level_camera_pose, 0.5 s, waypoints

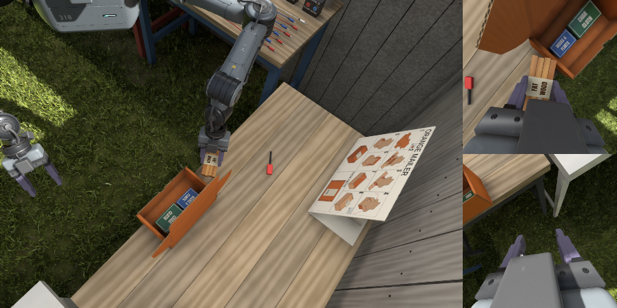R -467 877 308, 30 83 -47, -87 3 -50, 64. L 26 900 428, -4 95 -31, -99 1 15, 48. Base. Camera 1025, 9 89 45, 99 -10 0
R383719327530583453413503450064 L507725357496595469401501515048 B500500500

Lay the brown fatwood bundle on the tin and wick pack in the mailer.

L482729324481595475421501561038
